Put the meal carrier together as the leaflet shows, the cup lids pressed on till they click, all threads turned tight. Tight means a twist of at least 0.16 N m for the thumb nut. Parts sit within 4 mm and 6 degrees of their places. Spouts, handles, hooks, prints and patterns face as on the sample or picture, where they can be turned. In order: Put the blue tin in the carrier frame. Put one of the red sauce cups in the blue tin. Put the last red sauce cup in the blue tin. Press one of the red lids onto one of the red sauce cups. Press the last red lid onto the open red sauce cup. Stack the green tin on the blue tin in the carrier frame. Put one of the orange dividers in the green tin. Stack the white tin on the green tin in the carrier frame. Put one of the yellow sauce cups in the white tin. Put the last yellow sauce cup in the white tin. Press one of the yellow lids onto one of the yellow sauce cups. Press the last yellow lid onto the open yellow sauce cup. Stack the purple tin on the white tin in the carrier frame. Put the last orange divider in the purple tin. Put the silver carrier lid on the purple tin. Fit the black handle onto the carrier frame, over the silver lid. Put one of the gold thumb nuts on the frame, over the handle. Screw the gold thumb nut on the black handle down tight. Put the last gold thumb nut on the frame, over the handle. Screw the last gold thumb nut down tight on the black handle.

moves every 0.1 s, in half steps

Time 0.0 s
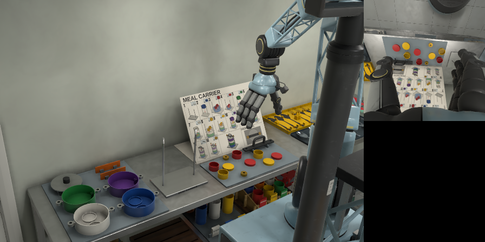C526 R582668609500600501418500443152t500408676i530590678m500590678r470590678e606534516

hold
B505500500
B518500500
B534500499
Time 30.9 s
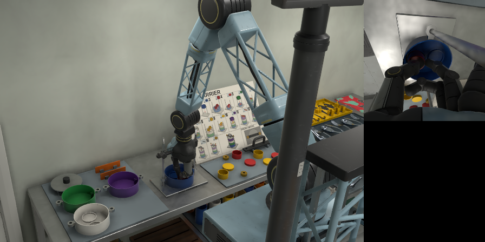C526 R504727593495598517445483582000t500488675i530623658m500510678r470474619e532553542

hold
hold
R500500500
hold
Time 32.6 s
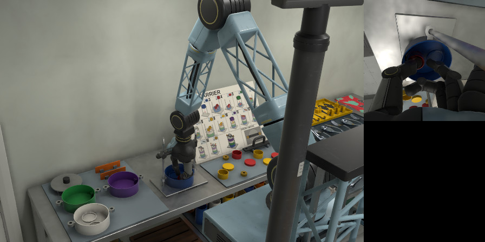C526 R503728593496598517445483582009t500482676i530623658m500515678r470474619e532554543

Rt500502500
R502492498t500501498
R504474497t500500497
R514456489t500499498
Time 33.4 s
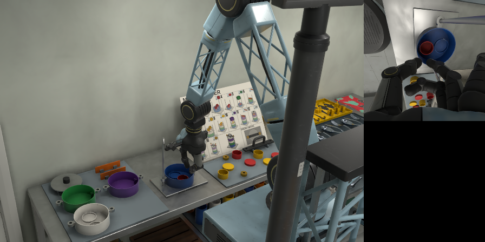C526 R514714588495598518445482582010t500482676i530623658m500515678r470474619e543543534

R548478496498478500500
R538490510496466499500
R536496518496462499500e566500531
R536498520496460499500e558502531
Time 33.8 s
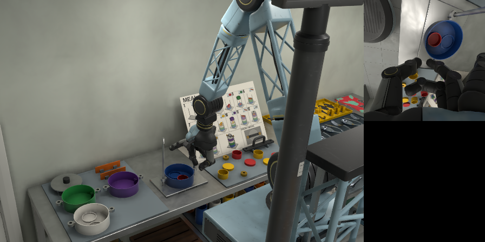C526 R522712590492599515428484568010t500481676i530623658m500515678r470474619e556540536

R534500523498458500500e554506529
R535502529498458500500e554508533
R537502528498460498500
R537502526496460499500
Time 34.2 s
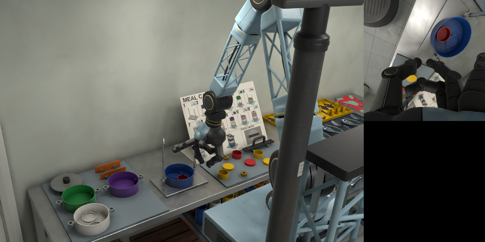C526 R529712595490599511412486544010t500481676i530623658m500515678r470474619e566541542

R537502526496460499500
R537502528498460498500
R535502529498458498500
R533502527498458498500
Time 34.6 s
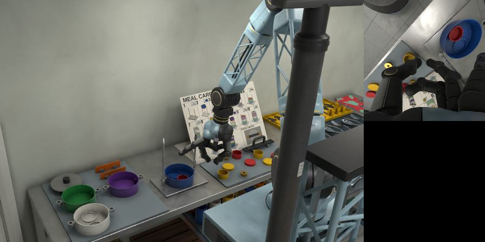C526 R536712600489599505402488517010t500481676i530623658m500515678r470474619e579544549

R535502529498460498500
R537502526500460498500
R537502524500460498500
R537502526500460498500
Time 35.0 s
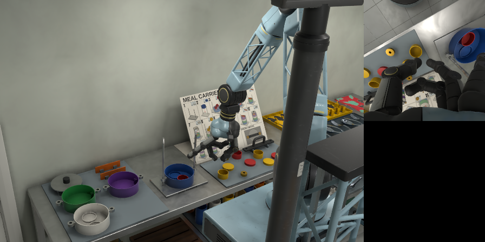C526 R544713605489599502401490489010t500481676i530623658m500515678r470474619e589547553

R535502529500460498500
R535502527500460498500
R535502529500460498500
R535502527500460498500
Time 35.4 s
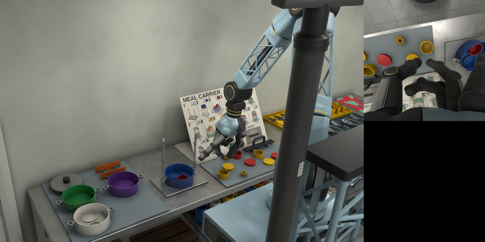C526 R551713611491600498408491462010t500481676i530623658m500515678r470474619e599551557

R535502527500458498500
R535502525500460498500
R535502527502460498500
R533502527502460498500
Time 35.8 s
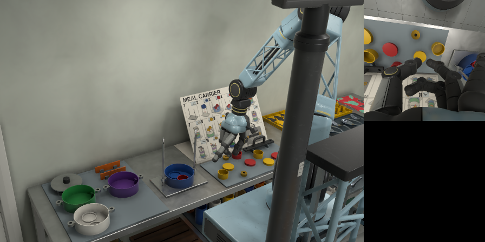C526 R558714616493600496422492437010t500481676i530623658m500515678r470474619e607555559

R531502527501460496500
R526502524502466498500
R520502521502472498500
R513502516502478498500
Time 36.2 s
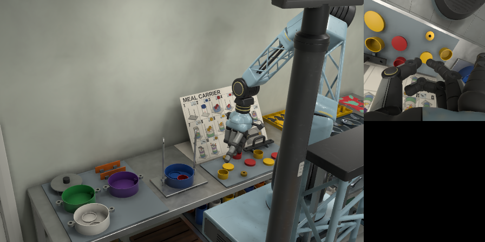C526 R563714621496600496439494421010t500481676i530623658m500515678r470474619e612559561

R509502515502482498500
R507502515500486500500
R509502519500488500500
R506504534500492500500
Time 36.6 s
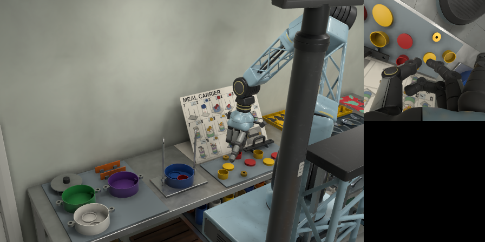C526 R565714624497600495447494415010t500481676i530623658m500515678r470474619e614561563

R499506555
R494508570
R491512568
R491516552
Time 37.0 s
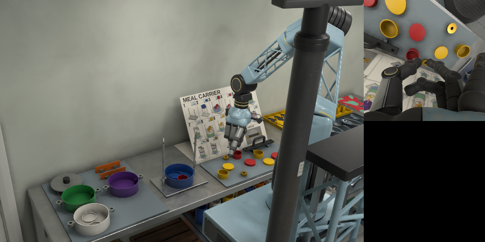C526 R564716637497600495447494415010t500481676i530623658m500515678r470474619e614568569

R493522532
R498522512
hold
R500502500
